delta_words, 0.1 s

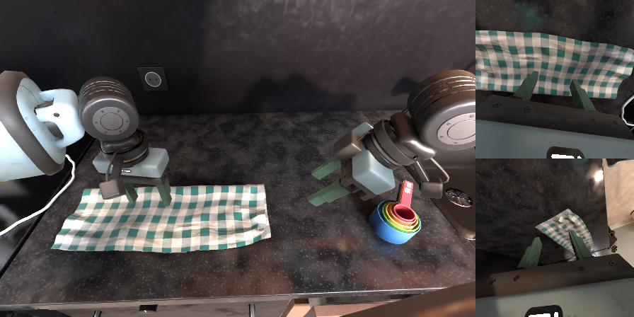R 149 316 257, -47 87 17, -33 1 -94, 55. L -182 372 270, 0 100 -1, -99 0 11, 63. Base. Head -12 44. Camera 1381, 0 69 72, 100 0 0

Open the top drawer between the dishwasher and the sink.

R right 1 up 2 tipaway 0 L right 15 up 2 away 3 ccw 6
